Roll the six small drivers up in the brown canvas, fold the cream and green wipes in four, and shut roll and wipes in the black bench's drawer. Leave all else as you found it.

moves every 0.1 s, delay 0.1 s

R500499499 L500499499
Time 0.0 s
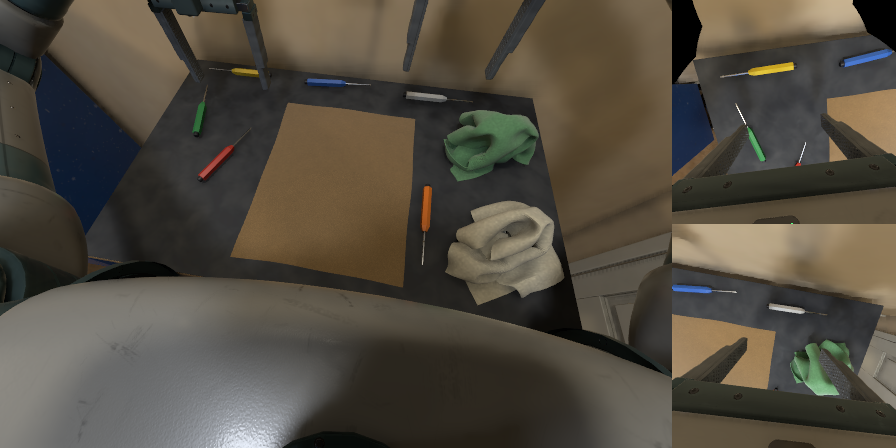C565 R547574356500600500599500485128e616543322 L448587367500600500599500485128e378556336

B495500500
B482500500
B466500500
B456500500
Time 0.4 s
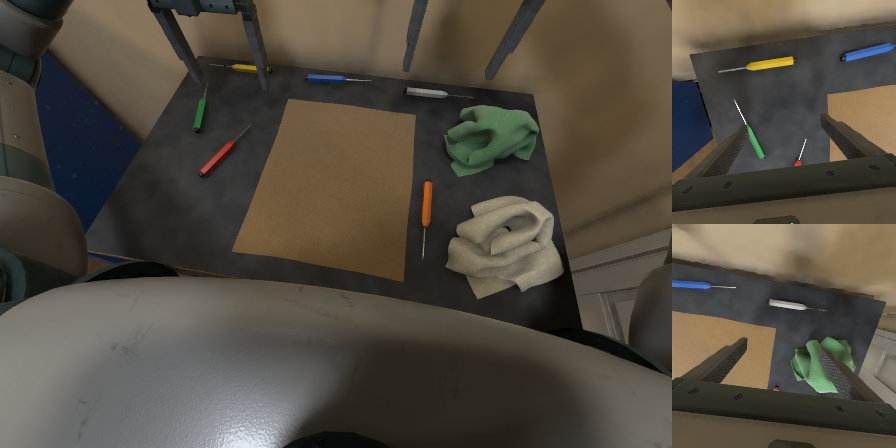C566 R547574355500600499599500485128e616542323 L448588366500600499599500485128e378556336

B454500500
R501500500 B460500500
B473500500
B489500501
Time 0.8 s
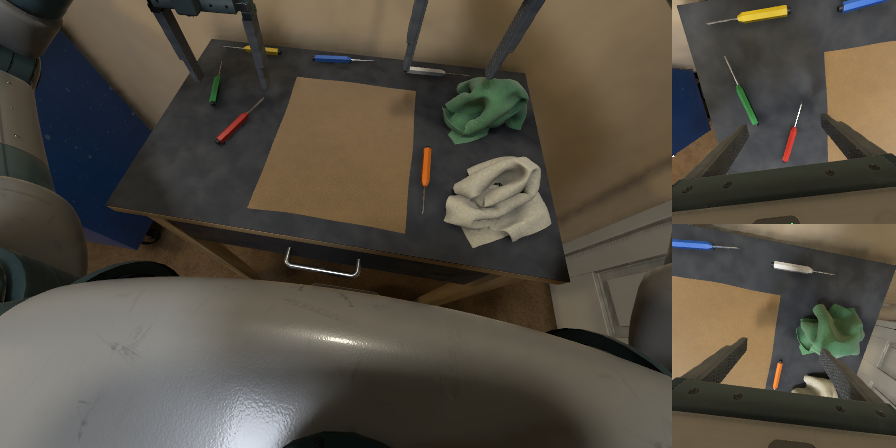C565 R547573356500600500599500485128e616543324 L448587368500600500599500485128e378556337

hold
hold
hold
hold
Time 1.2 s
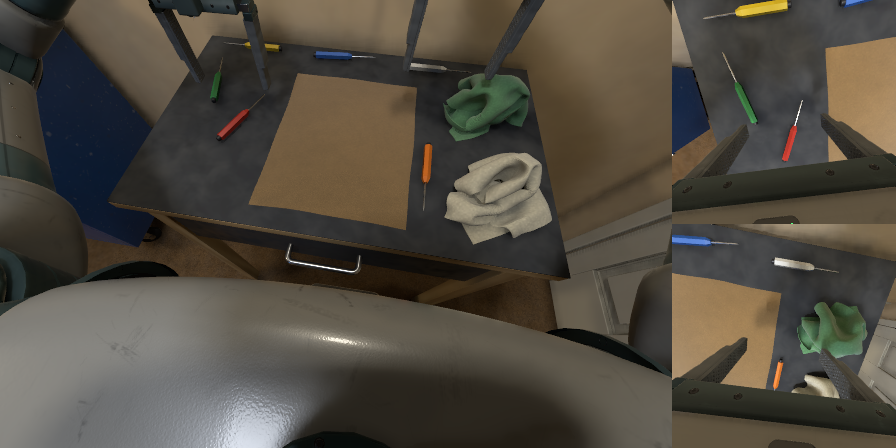C565 R547574356500600499599500485128e616543322 L448588367500600499599500485128e378556335

hold
L501499499
hold
hold
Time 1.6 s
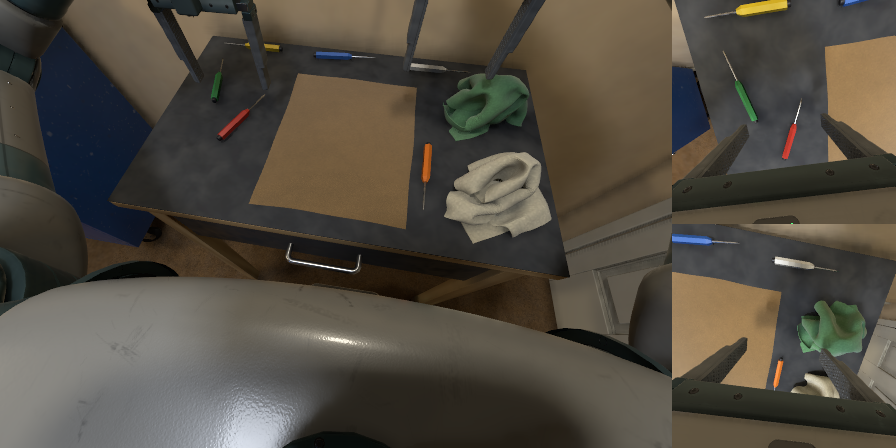C565 R547574356500600500599500485128e616543322 L448587367500600500599500485128e378556336

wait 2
R500497499 L500497499
R500493499e499495500 L500493499e501495500
R501488499e500490500 L500488499e502490501
R501483499e500485500 L501483499e502485501
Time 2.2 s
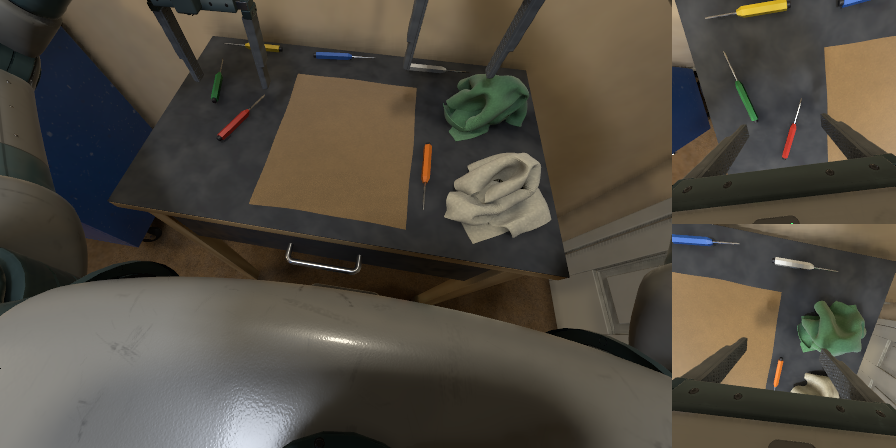C565 R547573356500600500599500485128e616542322 L448587367500600500599500485128e378555336

R501479499e500481500 L501479499e501480500
R500475499e499477501 L501474499e501476501
R500470499e499473501 L500470499e501473501
R500466499e498470501 L500466499e502470502
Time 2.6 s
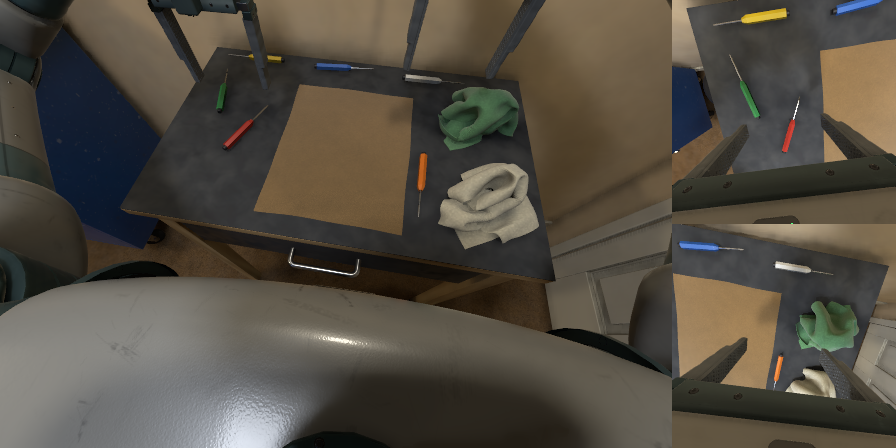C565 R547573356500600500599500485128e616542322 L448587367500600500599500485128e378556336

R500468499e499472501 L500468499e502472502
R501470499e499473501 L501469499e502473502
R501472499e500474500 L501472499e502474501
R501472499e500474500 L501472499e501474501
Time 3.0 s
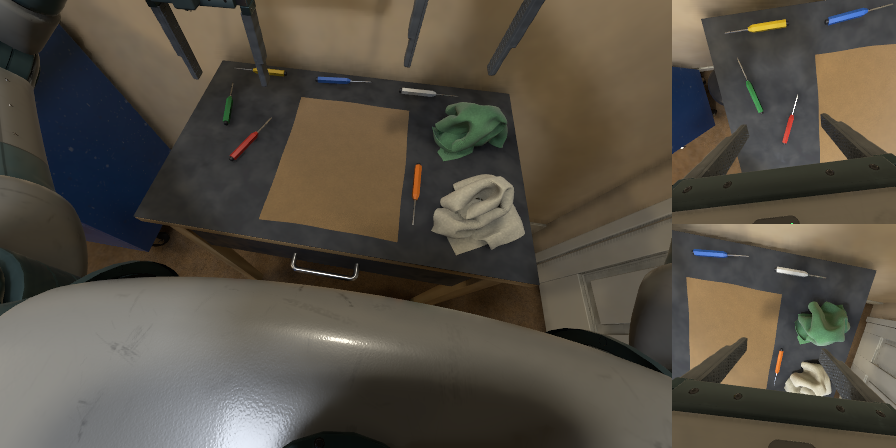C565 R547572356500600500599500485128e616543323 L448586367500600500599500485128e378556336

R500475498e500477500 L500475499e501477501
R500478498e499480501 L500477499e501479501
R500477499e499479501 L500476499e501478501
R501475499e499477501 L500475499e501477501
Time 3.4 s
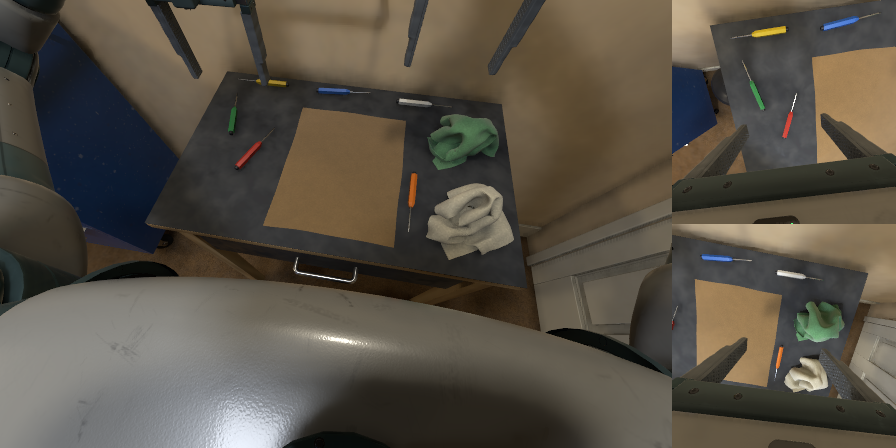C565 R547572356500600500599500485128e616542322 L448585367500600500599500485128e378556336

R501474499e500476500 L501474498e501476501
R501476499e500478500 L501476498e501478501
R500478499e499480501 L501478499e501480501
R500477499e499479501 L500477499e501479501
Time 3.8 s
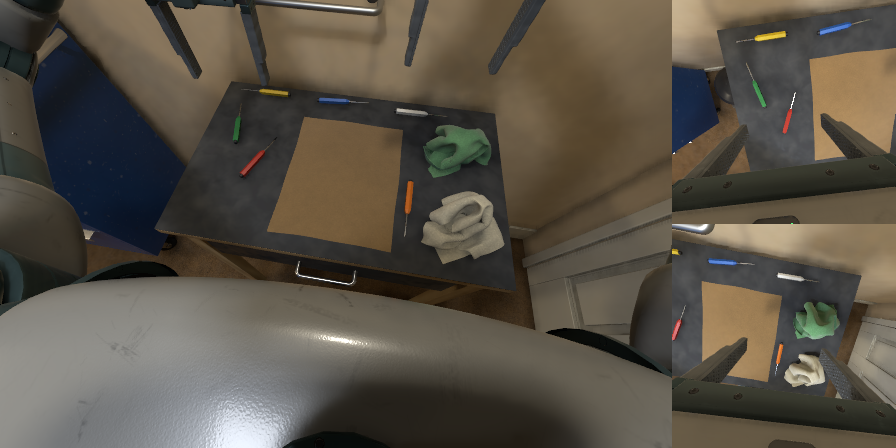C565 R547571356500600500599500485128e616541322 L448585367500600500599500485128e378554336

R500476499e499478501 L500476499e501478501
R501477498e500478500 L500476499e501477500
R501475498e500476500 L501474499e501476501
R501476499e499478501 L501475499e502477501
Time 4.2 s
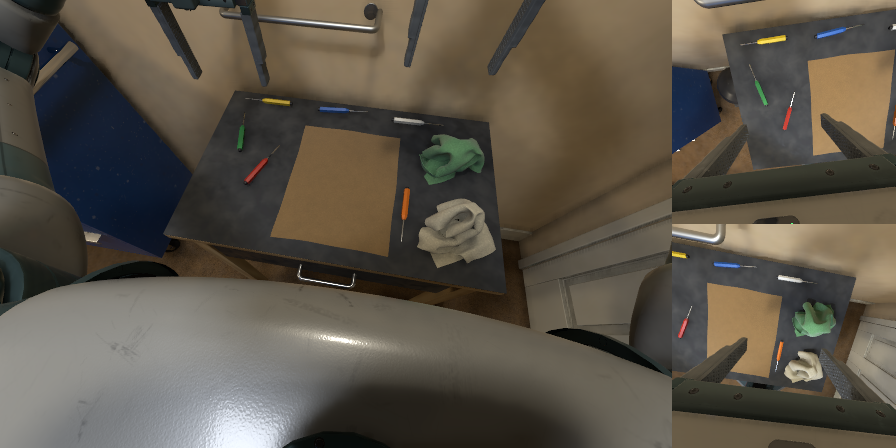C565 R547572356500600500599500485128e616541322 L448586367500600500599500485128e378555336

R500474499e499476501 L501474499e502476501
R500472499e499474501 L501473499e501474501
R500471499e499473501 L500471498e501473501
R501471498e499473500 L500471498e502473500
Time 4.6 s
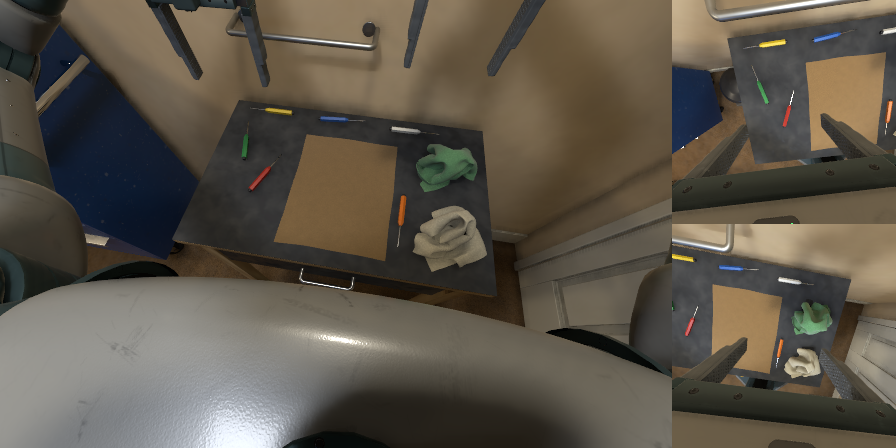C565 R547572356500600500599500485128e616542322 L448586367500600500599500485128e378555336

R501470498e499473501 L500470498e501473501
R501470499e500473500 L501470499e502472501
R500470499e499472501 L501470499e502472501
R500470499e499472501 L501470499e502471501
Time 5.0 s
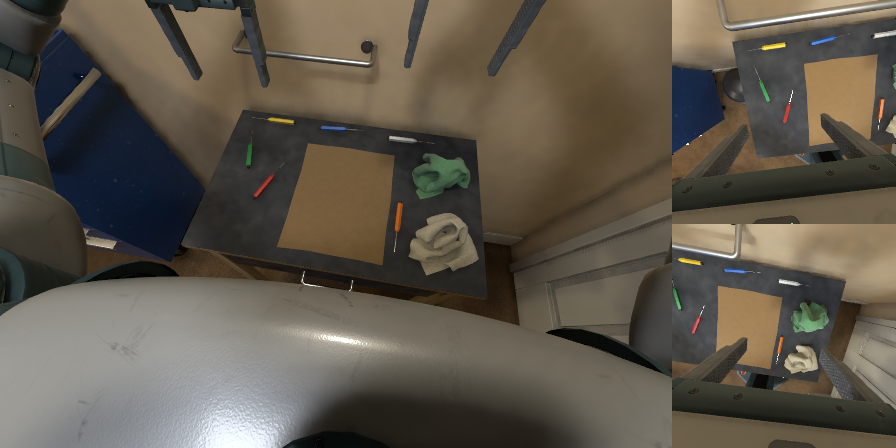C565 R547572356500600500599500485128e616543322 L448586367500600500599500485128e378556336

R500471498e499472500 L501470499e502471500
R501471498e500472500 L500470499e501472501
R501473498e500474500 L500472499e501475501
R501474499e499476501 L500474498e501476501
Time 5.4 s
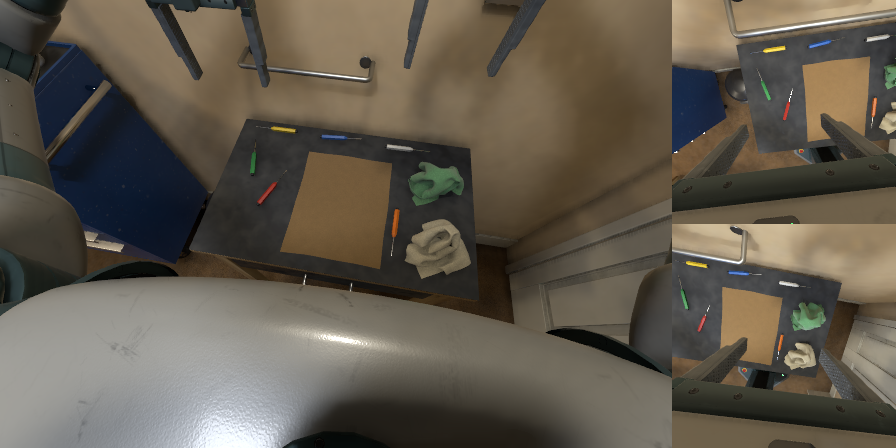C565 R547572355500600500599500485128e616543322 L448586367500600500599500485128e378556336

R500477499e500478501 L501477498e501477501
R500480499e500480501 L501480499e501479501
R500485499e500485500 L501485499e501484500
R501490499 L501490499
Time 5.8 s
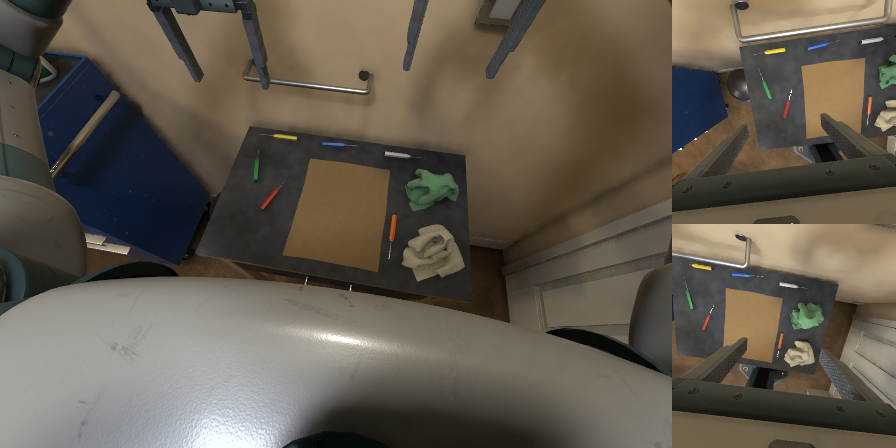C565 R547574356500600500599500485128e616543322 L448587367500600500599500485128e378556335

hold
hold
hold
hold
R500510495500500500494e505501497 L500508496500501500495e496499497
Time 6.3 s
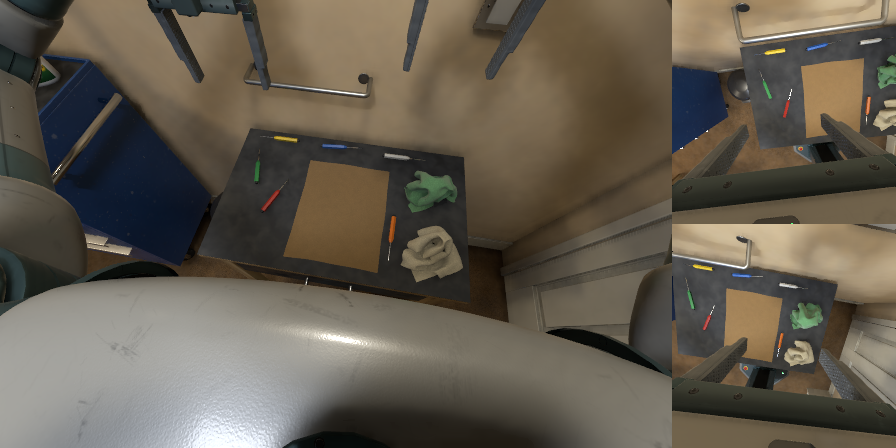C565 R547574356500600500599500485128e616542322 L448587367500600500599500485128e378556335

R500523492500500500484e510499493 L499519493500503500485e490498492
R500540488500501500500e517498489 L498534490500505500500e485495489
R499552486500501500490e519495487 L498544487500506500490e481494486
R499559484e518495487 L497550486500507500500e483502486
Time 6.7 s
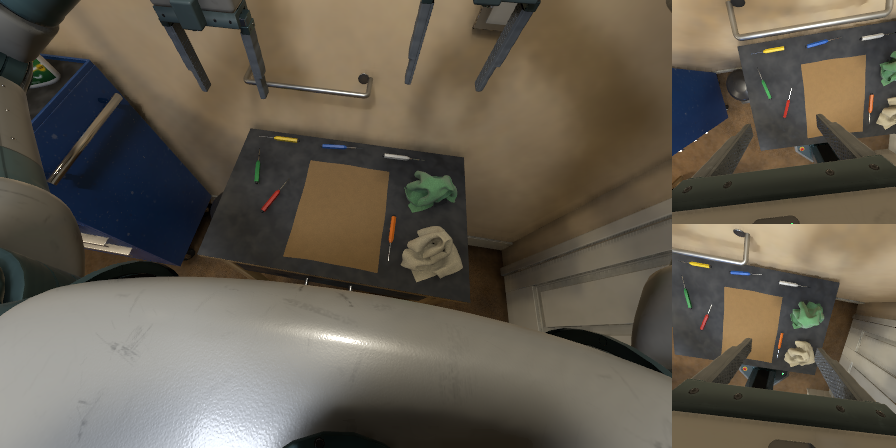C565 R547580354501600500599499485112e619542320 L448593365500600500598500482113e375555333

R500562483500501501490e515507490 L497552485500507500490e486512488
R500562483e511520493 L497554485500507499500
R499563484500501501489 L498554486500507499490
R499563484 L498554486501508500500
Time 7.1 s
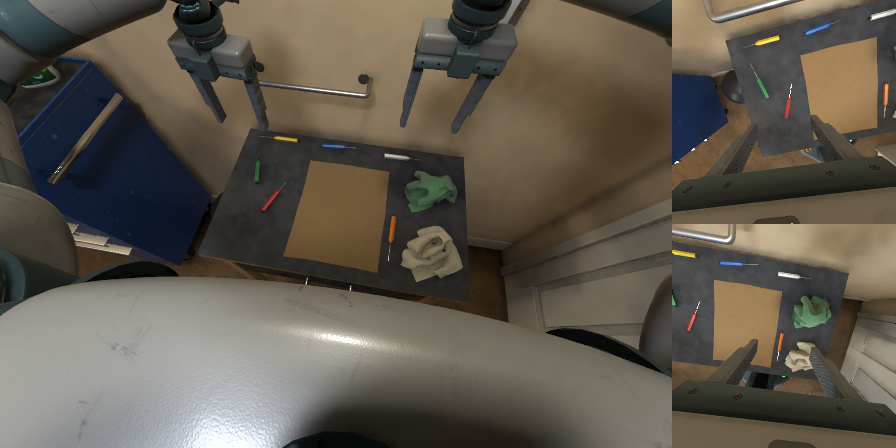C565 R547601349501600500599499484092e624543317 L447611361500600500597500474093e370558329

R499562483500501500490 L497553486501508500491
R499562483 L497553485501508500500
R499562483501501501490 L498553485500507500490
R499563483501501501500 L498553485500507500500
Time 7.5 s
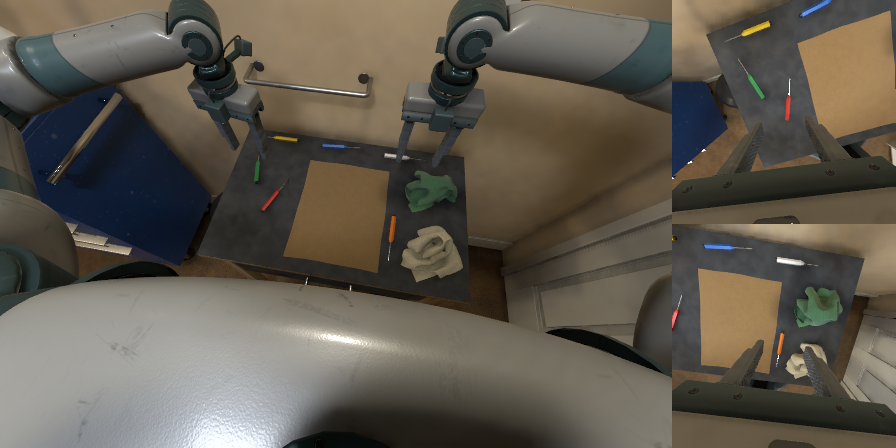C565 R546625343501600500598499482061e626559315 L445632356500600500593500464064e367568324

R499563484501501501490 L497553486500507500490
R499563484500501500500e498538493 L497553486500507500500e498521491
R499562484500501500489e497536493 L497553486501507500490e499521491
R498562483e496536492 L497554485501508500500e500521492
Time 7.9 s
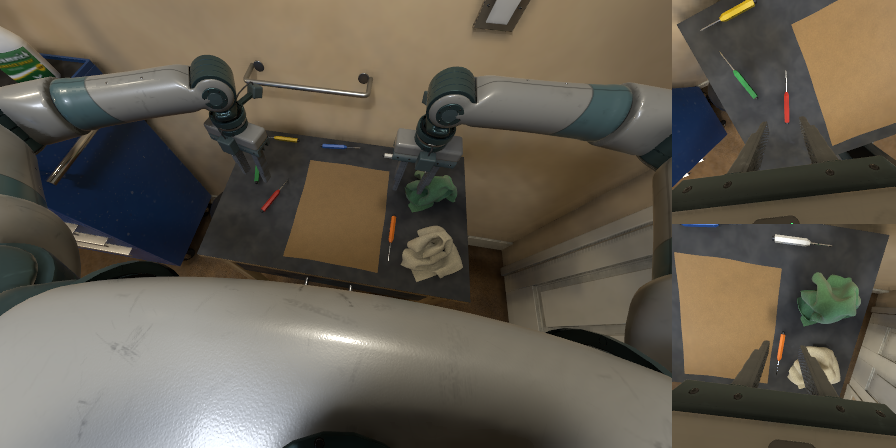C565 R546645339500600500598500481051e626570313 L445648352500600500591500458054e366575322

R499561484501501500496 L497552485501508500496
R499551486 L498543488500506500500
R500538489 L499532491500504499500
R500522493 L500519494
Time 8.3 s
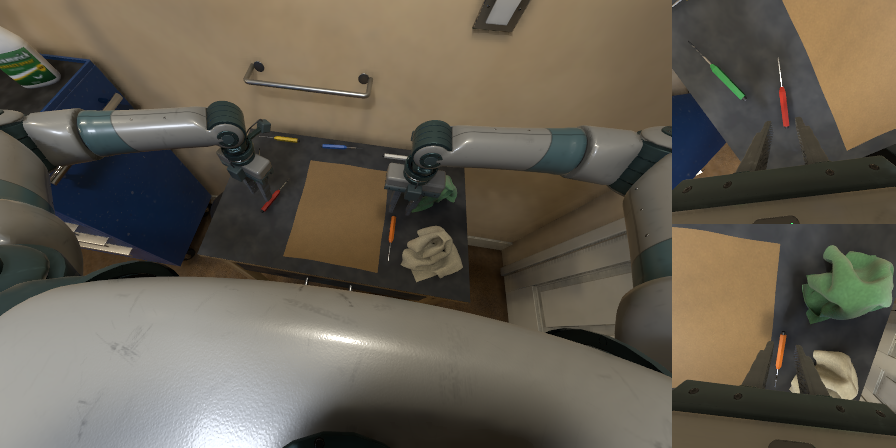C565 R545667334500600500598500480036e625584310 L444668348499600500586500450040e366583318

hold
hold
hold
hold
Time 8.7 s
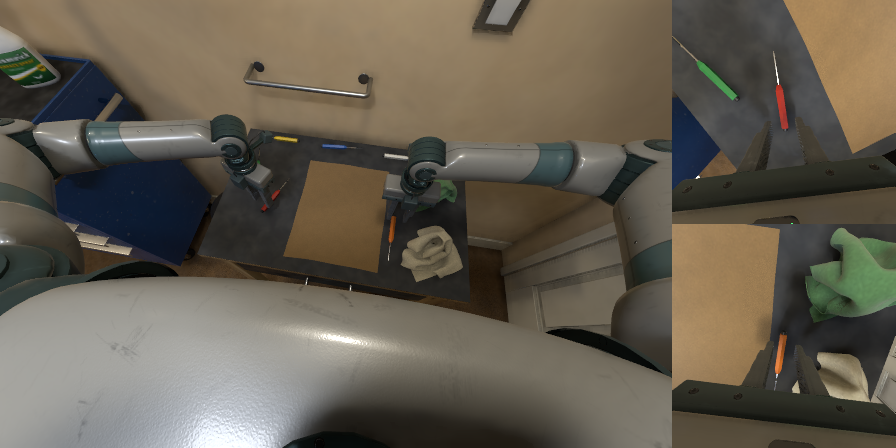C565 R545671333500600500598500480036e625586309 L444671347500600500586500449040e366584318

hold
hold
R501499498 L501498499
hold
hold
L501498499
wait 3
L500500499
R500501499 L500501499
R500503499 L500503499
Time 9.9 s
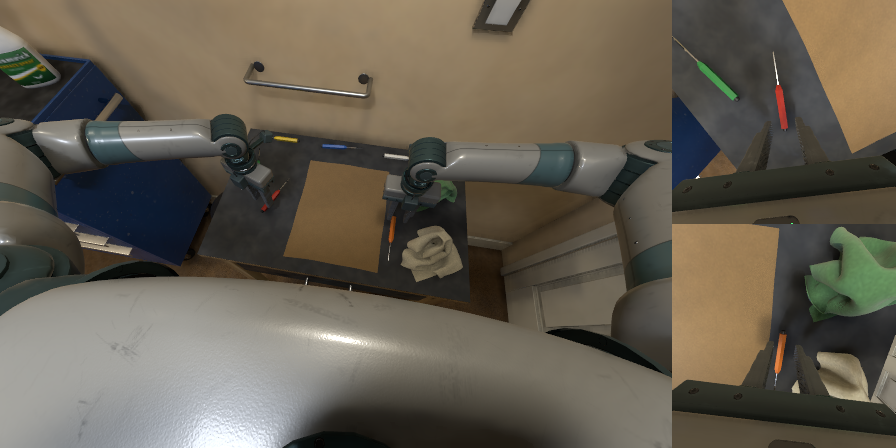C565 R545671332500600500598500480036e625586309 L444671347500600500586500449040e366584318

R500505499 L500504499
R500505500 L500506499
R500505500 L500506499
R500506499 L501507499500501501497
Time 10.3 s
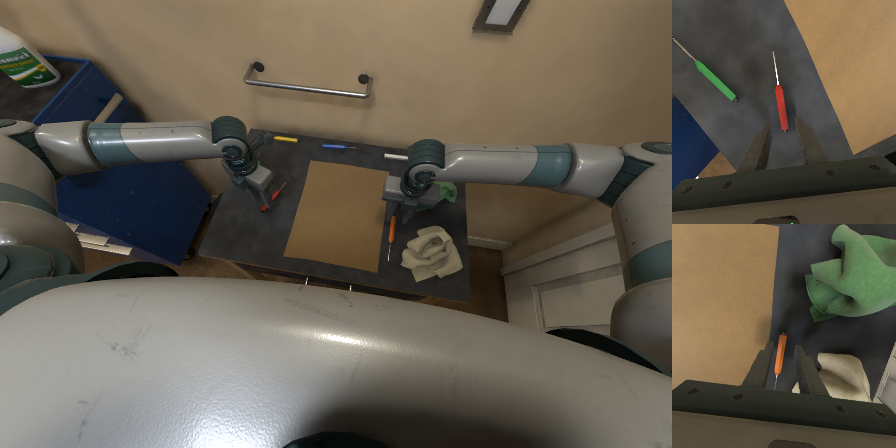C565 R545673333500600500598500480036e624587309 L444673347500600500586500449040e366585318

R500506499 L501506499500501501497
R500506499 L501506499
R500506500500501500500 L500506500
R500506499 L500506500
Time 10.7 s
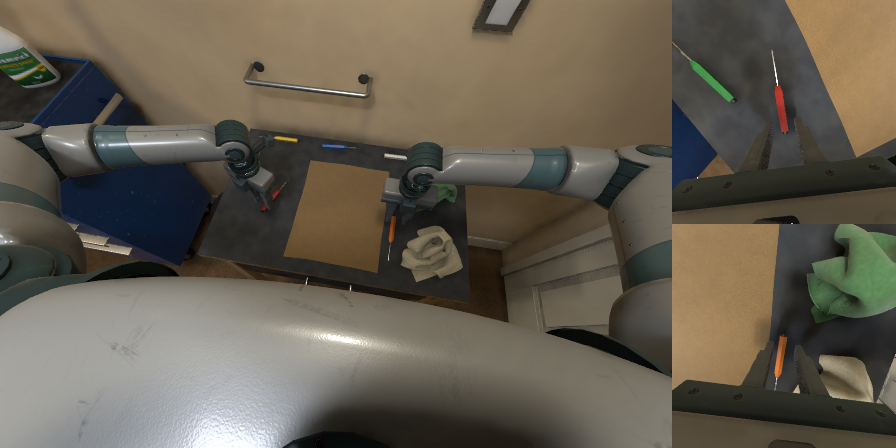C565 R545675333500600500598500480036e624588308 L444675347500600500585500448037e367586318

R500506499 L500506499
R500506499 L501506499
R500506499500500501497 L501506499
R500506499500500501497 L501507500
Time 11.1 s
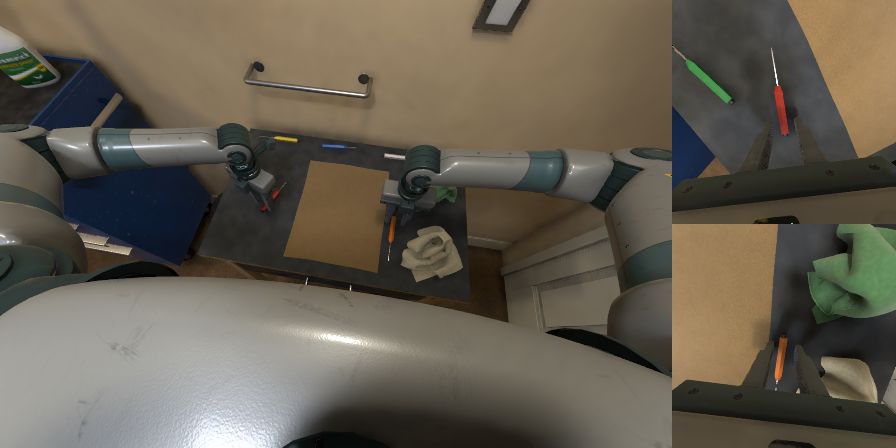C565 R545677333500600500598500479035e624590308 L444678347500600500585500448037e368587318

R500506500 L500507500
R500506500500500500500 L500506499
R500506500 L500506499
R500506499 L500506499
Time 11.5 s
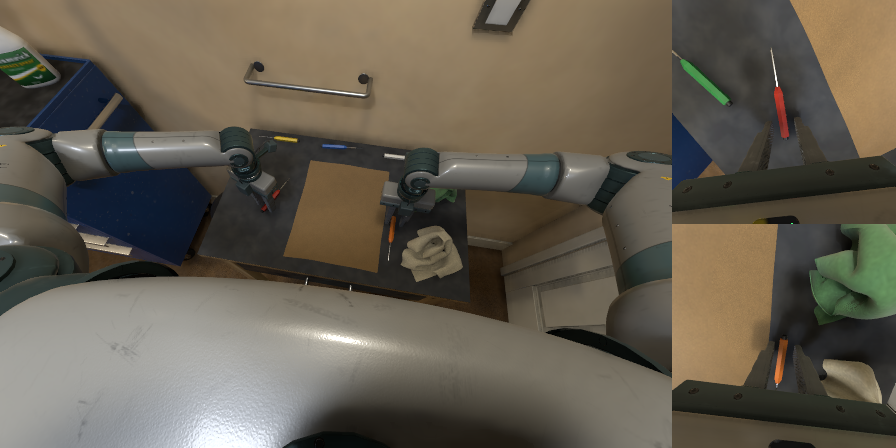C565 R545680333500600500598500480033e623591308 L444680347500600500585500448037e368589318

R500506499 L501506499
R500505499500500500500 L501505499
R500498499 L500499499
hold
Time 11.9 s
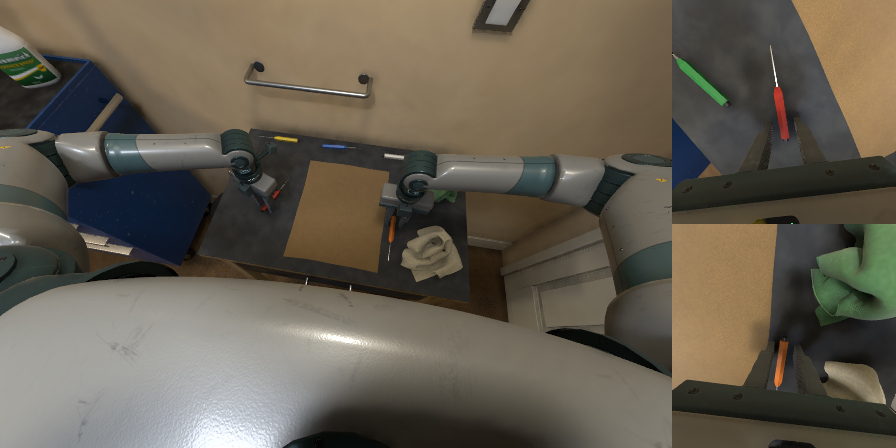C565 R545681333500600500598500479033e623592308 L444681347500600500585500448037e368589318

hold
hold
hold
hold
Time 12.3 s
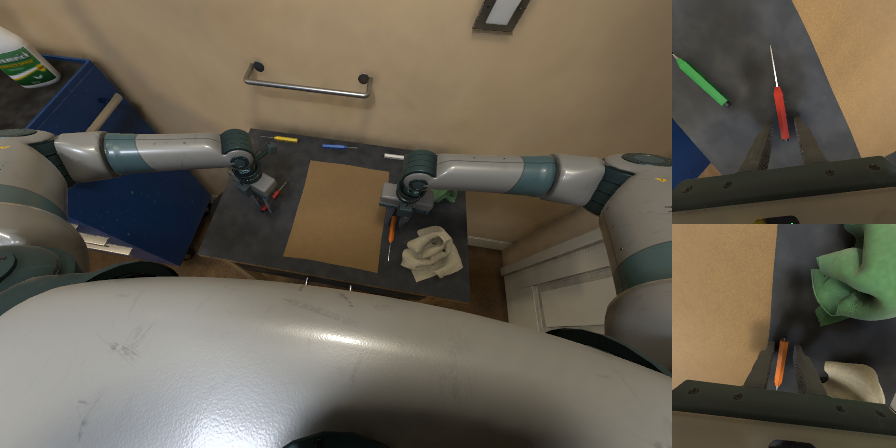C565 R545681333500600500598500480033e623592307 L444681347500600500585500448037e368589317

R500499499500500500493 L501499499501499500493
L501498499
R500499499500500500493 L501498500501499500493
R500498499
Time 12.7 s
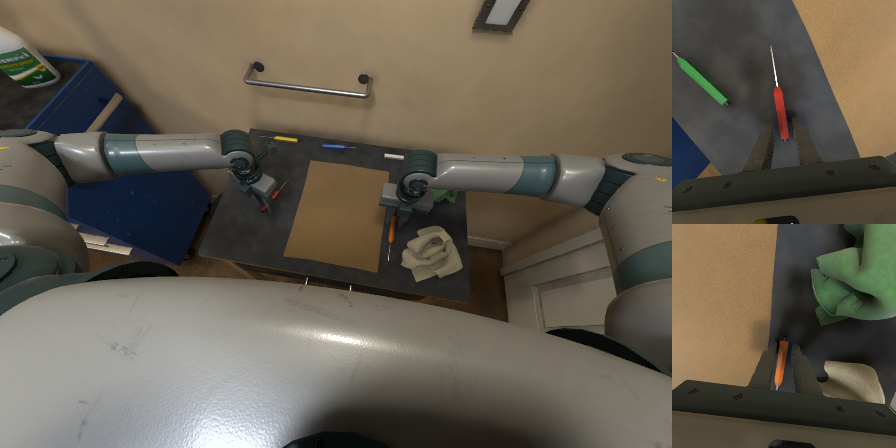C565 R545681333500600500598500480020e623592308 L444681347500600500586500449024e368589317

R500498499500500500493 L501498500500500500493
hold
R500499499500500500494 L501498499500500500493
hold
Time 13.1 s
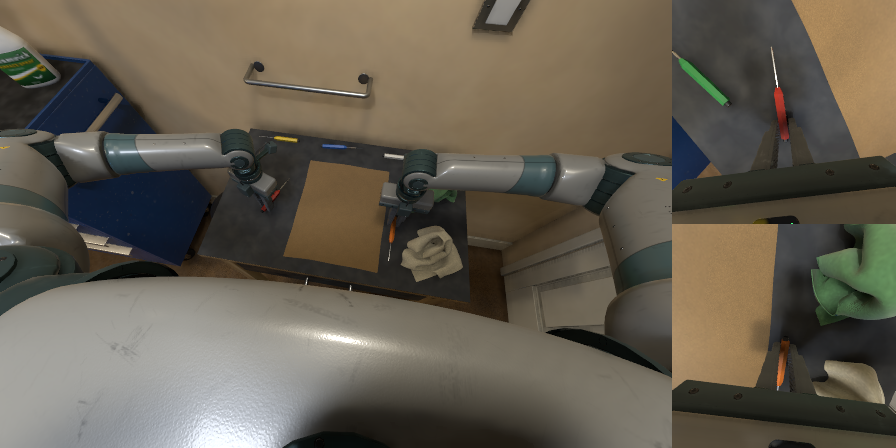C565 R545681333500600499598500480015e623592308 L444681347500600500586500449015e368589317

R500500499501500500494
hold
L500499499500500500494
R501499500500500500500
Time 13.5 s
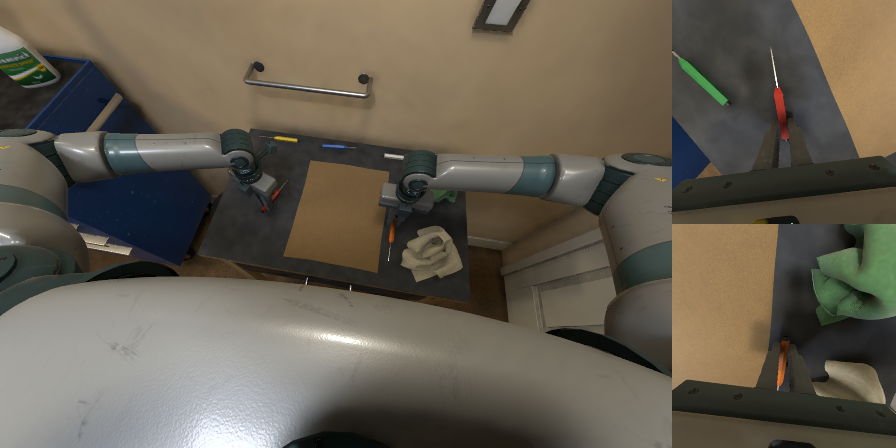C565 R544681333500600500598500479015e623592308 L444681347500600500586500449015e368589317

hold
hold
R500499499
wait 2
R500497499 L501491499500504500500
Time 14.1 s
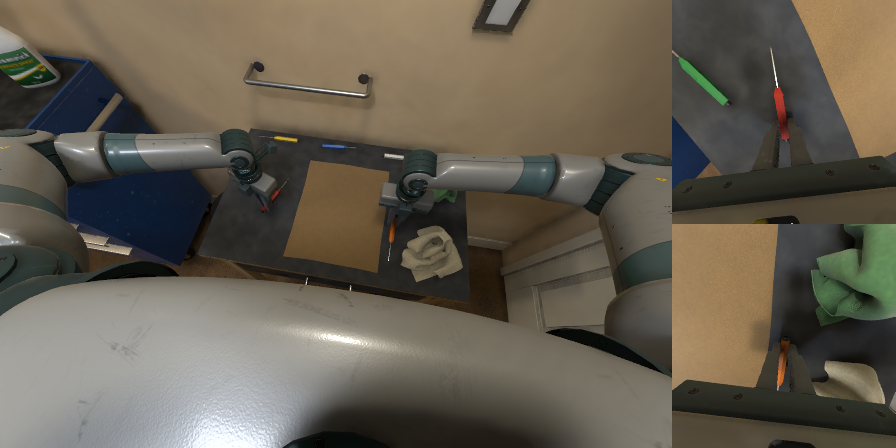C565 R544681333500600500598500479015e623592308 L444681347500600500586500449014e368589317

R501495499 L501483499500509500500
R501492499 L502472499500515500500
R501491499 L503467497500519500500
R501489499 L509471493500521500500
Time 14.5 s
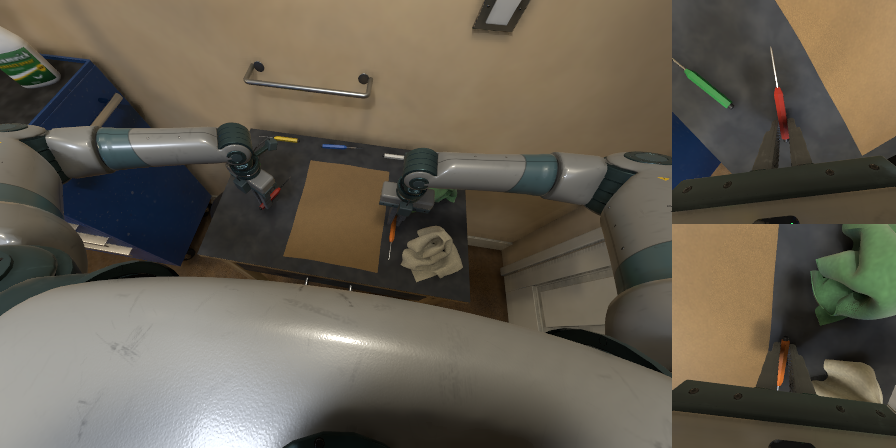C565 R544679333500600500598500480015e623591308 L444673347500600501578500437014e367585318

R501489499 L516479487500522501500
R500489499 L524489482500522501500
R500489499 L528495479500523501500
R501489499 L530498478500523500500
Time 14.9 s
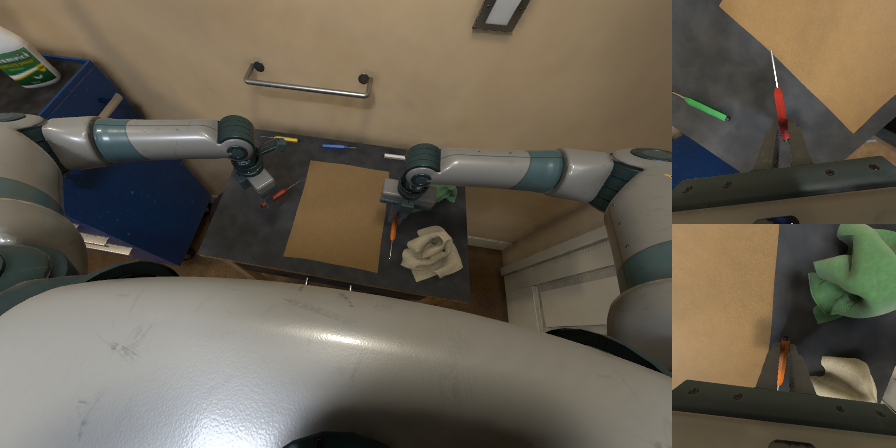C565 R545676333500600500598500479015e624589308 L450668343500600501561501421014e369584321

R501488498 L530498478499523500500
R502489497 L530498478499522500500e523505518
R502489497500501500500 L530498478500522500500
R502489496500502500500 L530499478500522500500
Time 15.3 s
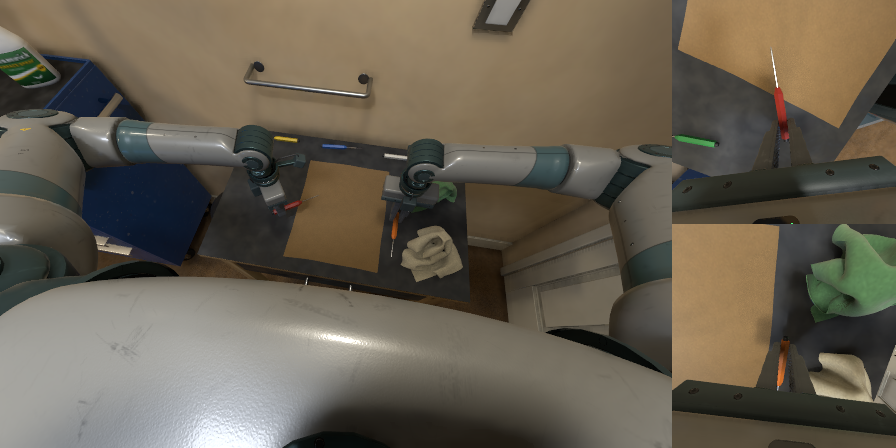C565 R545672332500600500598500479015e625587308 L461668335499600500535501406014e378587328

R502490495500503500500 L530499477500523500500
R503490494500503500500 L530498477500523500500
R504491494500503500500 L530498477500523500500
R505491494500503500500 L530498478500522500500
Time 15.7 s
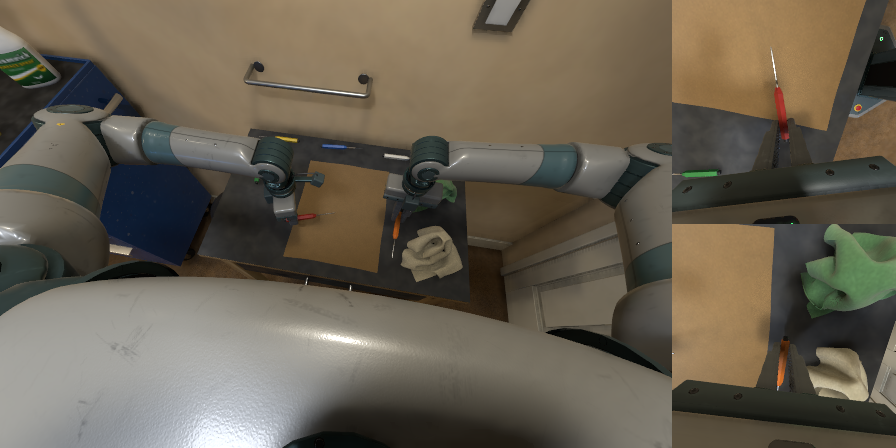C565 R546669331500600500597500476015e626586308 L470668329499600501512501401014e385589332

R505492494500503500500 L529500479500522500500
R504492493500504500500 L524508482499518500500
R504491493500504500500 L518517486499514500500
R504491493500504500500 L510525490500508499500
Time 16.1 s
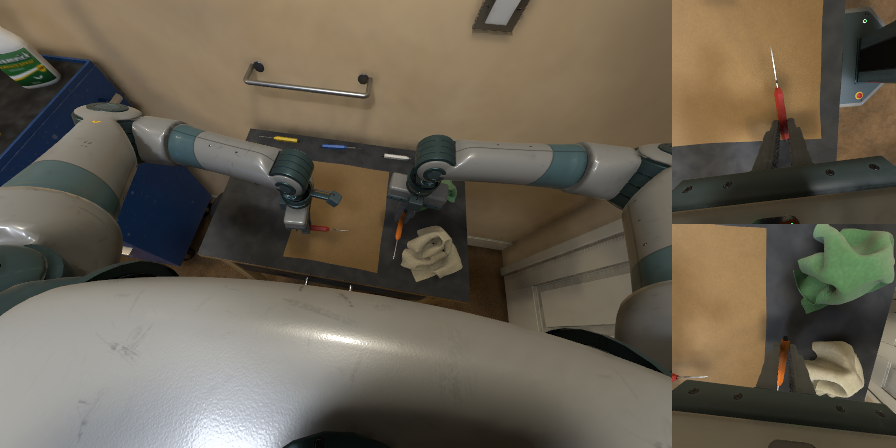C565 R547666329500600500596500472015e627585307 L479669322499600500488500401014e395592337

R504491494500503500500 L504528495500504499500
R503493494500503500500 L501525497
R502495495 L500519499
L500511499
